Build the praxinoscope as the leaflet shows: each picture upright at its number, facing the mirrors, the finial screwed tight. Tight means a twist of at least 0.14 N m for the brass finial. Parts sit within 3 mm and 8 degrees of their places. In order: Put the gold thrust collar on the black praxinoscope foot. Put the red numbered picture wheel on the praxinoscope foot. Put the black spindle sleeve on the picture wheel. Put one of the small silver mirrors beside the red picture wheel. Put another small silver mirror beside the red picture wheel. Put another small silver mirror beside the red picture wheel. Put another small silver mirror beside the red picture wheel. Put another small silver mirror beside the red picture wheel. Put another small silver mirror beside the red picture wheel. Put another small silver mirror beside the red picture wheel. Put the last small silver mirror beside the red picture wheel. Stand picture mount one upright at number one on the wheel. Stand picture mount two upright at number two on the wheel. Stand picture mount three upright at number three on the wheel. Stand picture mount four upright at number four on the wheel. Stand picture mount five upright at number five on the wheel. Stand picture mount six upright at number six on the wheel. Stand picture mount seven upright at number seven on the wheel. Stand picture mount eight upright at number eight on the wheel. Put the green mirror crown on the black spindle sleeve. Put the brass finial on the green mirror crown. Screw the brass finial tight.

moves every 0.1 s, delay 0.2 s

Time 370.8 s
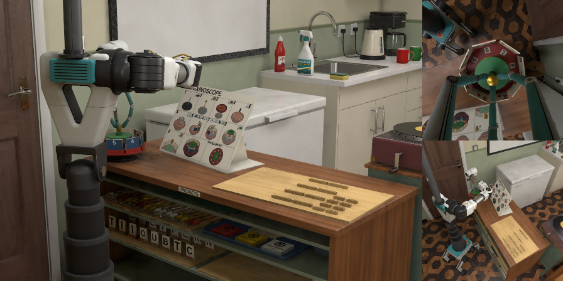C514 R409648893500600500518500598022t500483699i515509699m485509699e476587831

R499498499500575500500
R499499499500575499500
R499499499500573499500
R499498499500565500500
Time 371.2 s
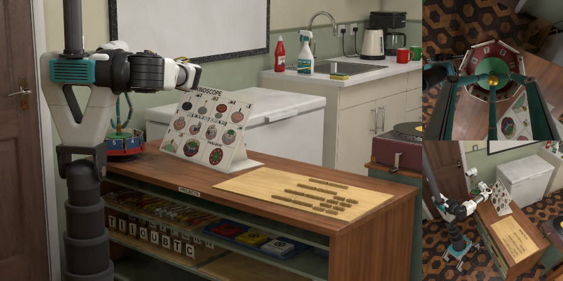C514 R409648893500600500584500555022t500483699i515509699m485509699e476589831

R499498499500554500500e497507499
R499498499500536500500
R499498499500520500500
Rt500519494i476485489
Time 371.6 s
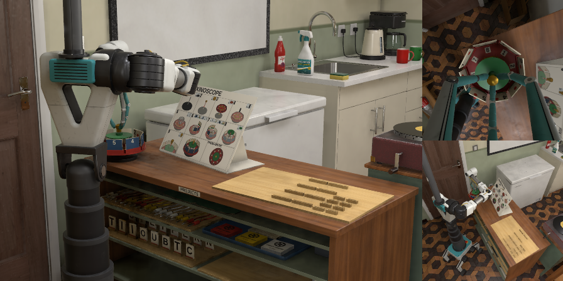C514 R409648893500600500599500489022t500483699i515509699m485509699e474593830

hold
hold
hold
hold
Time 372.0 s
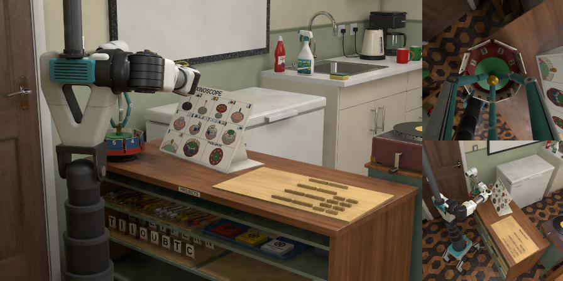C514 R409648893500600500597500478022t500482699i515509699m485508699e474593830

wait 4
Rt500510497i488492495m512491495
R498498499500499499500t500501500i500500501m500500501
R498498499500497499500t500499500i501500500m499500500
R498498499500492500500t500499500i501501500m499501500
R499499499500482500500t500498499i501501499m499500499
R499499499500469500500t500497499i502501499m498501499
R499499499500453500500t500496500i503501500m497501500
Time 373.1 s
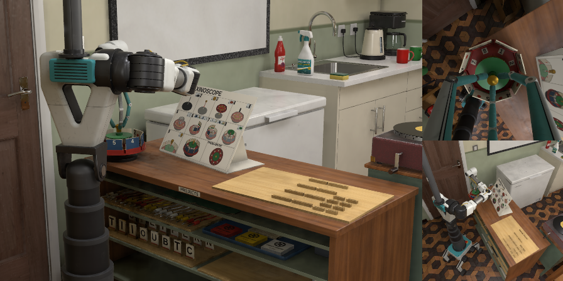C514 R409648893500600500598500482027t500481699i517511700m483510700e474593830

R499499499500440500500m497502500e504490501
R499499499500432500500i502501500
R499499499500428500500
R499499499500427500500i501500500
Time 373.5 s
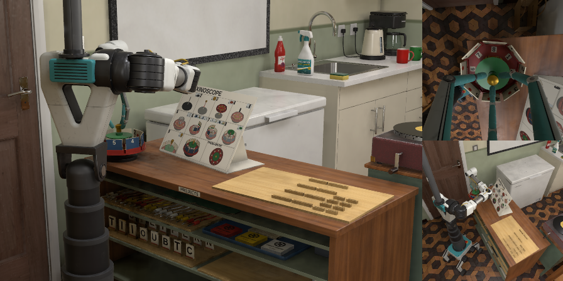C514 R409648893500600500595500532034t500477699i520512699m480511699e474591831

R499499499500427500500e503490501
R499499499500426500500
R499498499500426500500
R499499499500426500500
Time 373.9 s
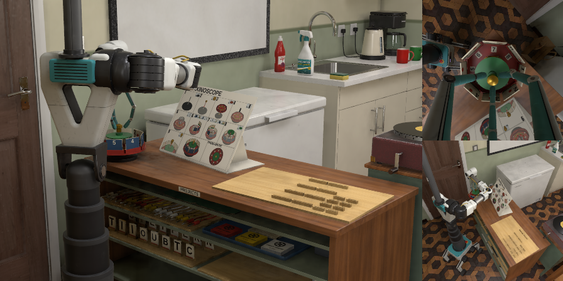C514 R409648893500600500544500590035t500476699i521512699m479512699e475588831

R499499499500426500500
R499499499500426500500e501492501
R499499500500426500500
R499499500500426500500
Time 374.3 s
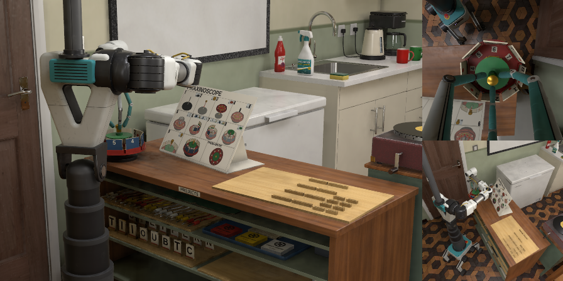C514 R409648893500600500465500594035t500476699i521512699m479512699e476586831

R499499499500426500500
R499499499500426500500e500493501
R499499499500426500500
R498499499500427500500
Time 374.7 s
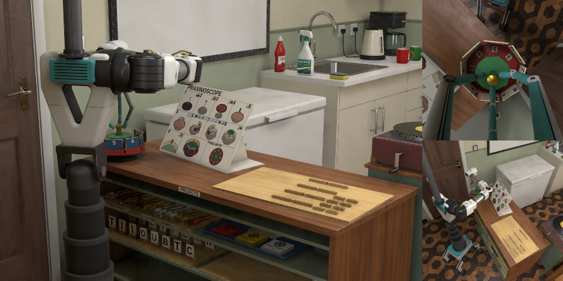C514 R409648893500600500408500540035t500476699i521512699m479512699e477584831

R498499499500427499500
R499499499500426499500
R499498499500426500500e500494501
R499499499500426500500
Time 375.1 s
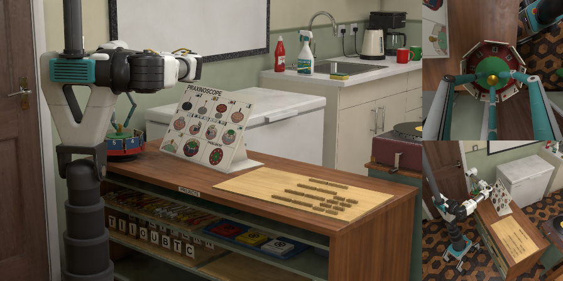C514 R409648893500600500407500462035t500476699i521512699m479512699e477582831

R499499499500426500500
R499499499500426500500
R499498499500426500500e500495500
R499499499500426500500
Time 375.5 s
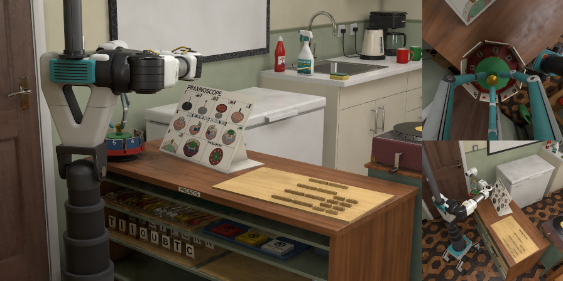C514 R409648893500600500463500407035t500476699i521512699m479512699e477580831

R499499500500428500500
R498499500500435500500
R498499499500446500500
R499499499500464500500
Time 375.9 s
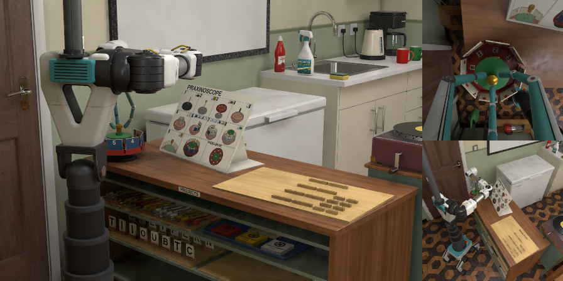C514 R409648893500600500540500409035t500476699i521512699m479512699e477579831

hold
hold
hold
hold
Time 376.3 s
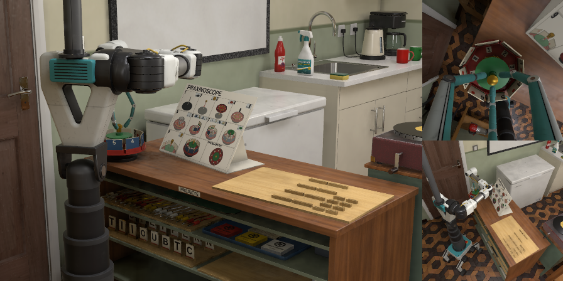C514 R409648893500600500572499431035t500476699i521512699m479512699e477579831

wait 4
R498500499
hold
hold
Rt500504500i496498500m504498500
hold
Rt500504500i496498500m504498500
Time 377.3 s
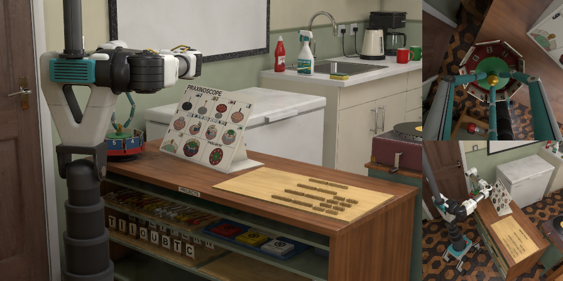C514 R409648893500600500573500432035t500476699i521512699m479512699e477579831

Rt500504500i496498500m504498500
Rm504498500
Rt500501500i499499500m501499500
Rt500508497i489494496m510494496
Rt500515495i480488492m520488492
Rt500520493i474485489m526485489
hold
R499498499501507500500e501497500
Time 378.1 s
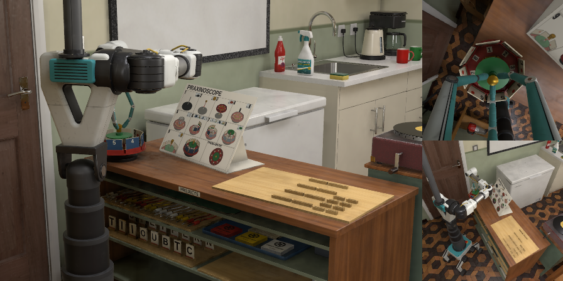C514 R409648893500600500573499432022t500483699i516509699m485509699e477579831

R499498499501520500500
R499498499500537500500
R499499499500553500500
R499499499500565500500e500501500
R499499499500571500500
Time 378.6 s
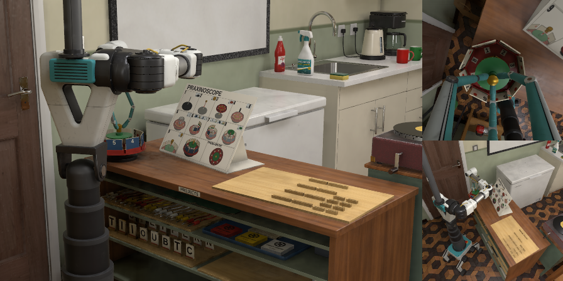C514 R409648893500600500560500420022t500483699i516508699m485509699e477579831

R499498499500573500500
R499499499500574500500
R499499499500575500500i474488489m524485489
R499499499500575500500
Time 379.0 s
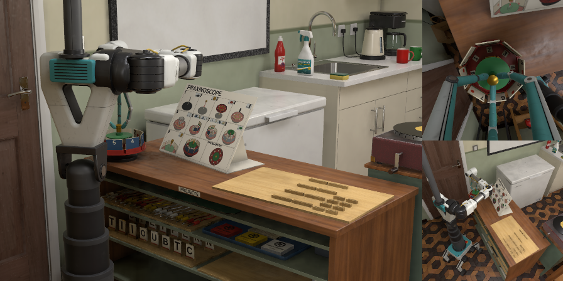C514 R409648893500600500492500400022t500483699i516508699m485509699e477579831

R499499499500575500500e498502501
R499499499500575499500
R498498499500575499500
R498499499500574500500
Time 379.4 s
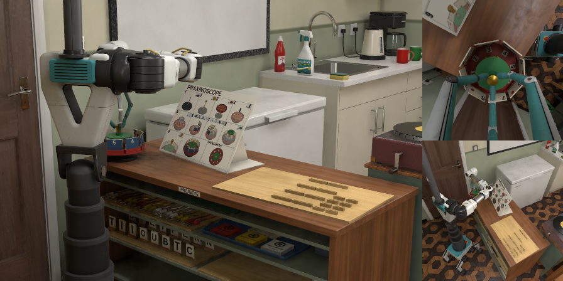C514 R409648893500600500422500437022t500483699i515509699m485509699e477582831

R499499499500574500500
R499498499500574500500
R498498499500575500500e498505500
R498499499500575500500
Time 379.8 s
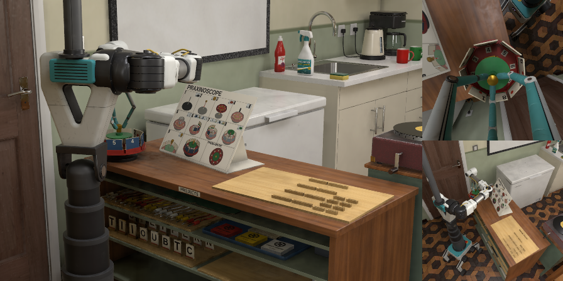C514 R409648893500600500401500513022t500483699i515509699m485509699e477583831

R499499499500575500500
R499499499500575500500
R498499499500575500500t500515495i478490491m520487491e498506500
R498498499500575500500t500512496i482492493m516489493
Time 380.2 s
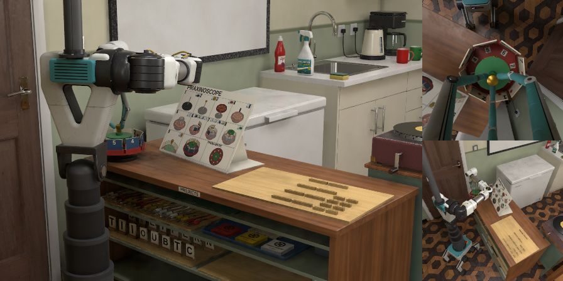C514 R409648893500600500441500581022t500483699i515509699m485509699e477585831

R499498499500575500500
R499499499500575500500m517489493
R499499499500575500500m518489493e497508500
R499499499500574500500t500514495i480489492m520488491
